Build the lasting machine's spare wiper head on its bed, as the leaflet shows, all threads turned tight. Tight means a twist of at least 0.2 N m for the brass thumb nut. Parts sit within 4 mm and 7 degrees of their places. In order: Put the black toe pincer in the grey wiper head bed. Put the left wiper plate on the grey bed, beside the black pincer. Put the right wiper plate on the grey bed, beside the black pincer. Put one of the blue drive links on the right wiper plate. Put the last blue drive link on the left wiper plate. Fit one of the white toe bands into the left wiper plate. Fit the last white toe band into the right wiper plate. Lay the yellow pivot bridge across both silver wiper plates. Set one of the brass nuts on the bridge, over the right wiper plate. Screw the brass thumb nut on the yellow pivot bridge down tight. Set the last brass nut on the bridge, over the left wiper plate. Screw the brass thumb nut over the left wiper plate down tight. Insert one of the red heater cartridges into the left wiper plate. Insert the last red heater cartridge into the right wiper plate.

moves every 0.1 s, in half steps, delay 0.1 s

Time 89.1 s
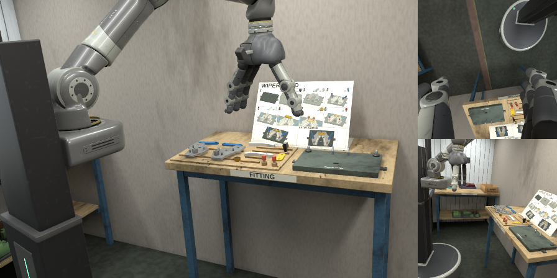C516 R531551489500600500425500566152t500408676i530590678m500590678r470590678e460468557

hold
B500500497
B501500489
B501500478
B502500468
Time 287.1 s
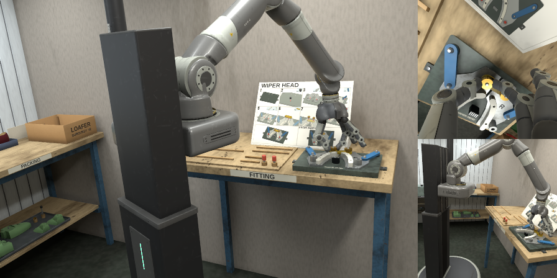C516 R609619603505600500600495505017t500477675i530598675m500518677r470604672e543480573

R500500500500528500500
R500500500500518500500r500498501
R501500498500514500500i500499500r500498501
R501500498500514500500
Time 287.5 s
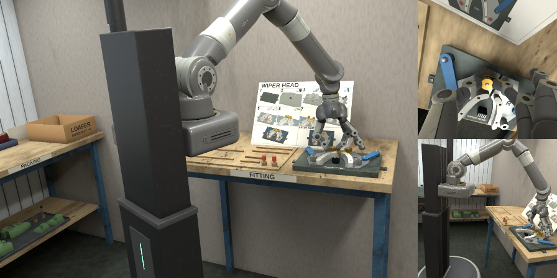C516 R609619603505600499599495487018t500477675i530597676m500519677r470599675e541480575

R501500498500514500500
R500500500500514500500i500498500
hold
hold
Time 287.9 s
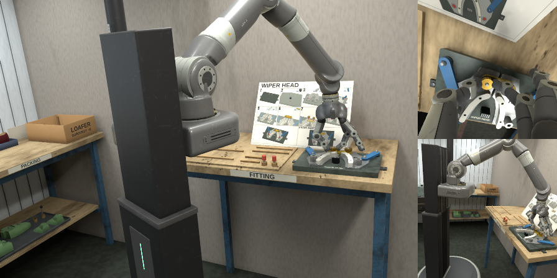C516 R609619603505600499598495479018t500478675i530595676m500519677r470597676e541481576

R501498498t500524489m500464481r500499500
Rt500509497m500487495
Rt500499500m500501500r500501500
Rt500498500m500502500r500501500
Rt500497500m500503500
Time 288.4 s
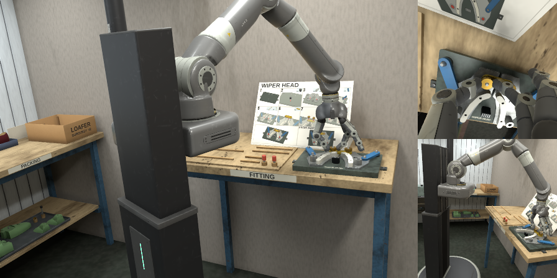C516 R609619603505600499597495478021t500475675i530594676m500520678r470597676e541481576

R502498501t500497500m500503500
R499488502
R497476501t500498500
R491462499500502500500t500499500i500509496m500502500r500508496
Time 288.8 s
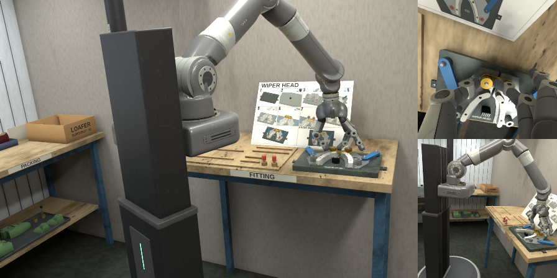C516 R609617603505600499597495478028t500472676i530594676m500523678r470597676e540479576

R478454498500506500500i500515492m500503500r500515491
R447466494499518502500i500521488r500515491
R414482493499534502500t500499500i500519488r500513491
R400494493500544500500i500515489r500512491
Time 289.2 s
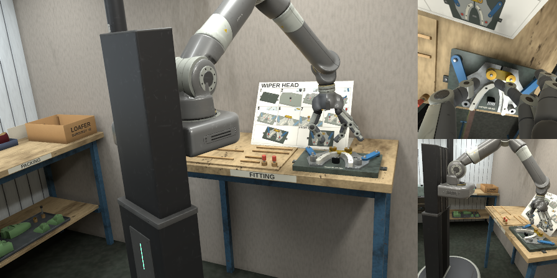C516 R601609602505600498595495468031t500472676i530612667m500526678r470612667e530470575

R397498491500548500500i500509493r500510492
R397500491499550502500r500508493
R397500491499550502500i500503498
R395502490499550502500
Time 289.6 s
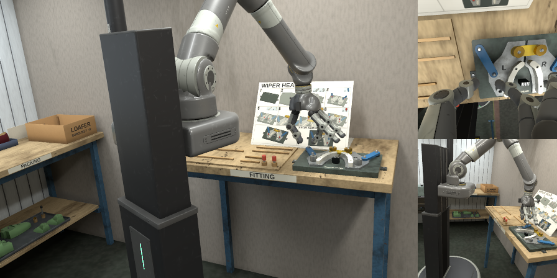C516 R578609600504600497576495435032t500471676i530624657m500526678r470623659e515463577

R397500491501550503500r500503497
R399500490501550503500i500501499
R402502490499546502500
R414504493500534500500r500504496
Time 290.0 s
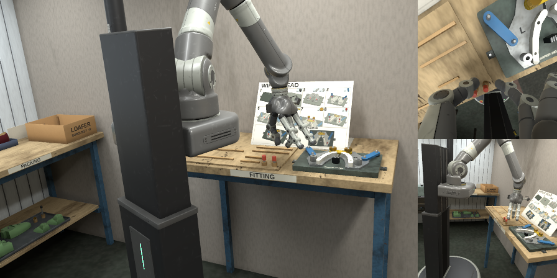C516 R555609598502600497546496411032t500471676i530623659m500526678r470622659e500459577

R432508495500520500500
R460516496499510502500
R482520498
R496514500
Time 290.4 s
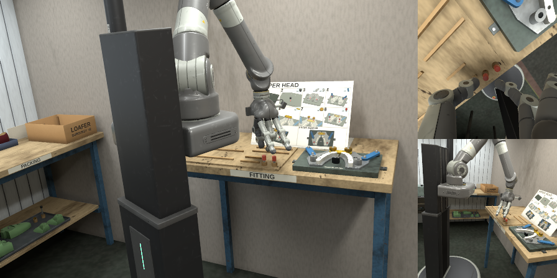C516 R542612596501600496532496405032t500471676i530623659m500526678r470622659e495458578

hold
hold
R500500500
R500502500t500503500m500497500r500503497
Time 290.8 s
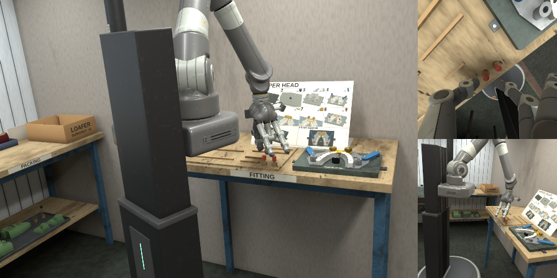C516 R542613596501600496533496406032t500471676i530623658m500526678r470622659e495459578

R500510500t500506499i500500499m500491498r500501499
R500518500t500502500i500502498m500498500r500503497
R500526500t500507498i500501499m500490497r500502498
R500530500t500515495i500499501m500480492r500499501
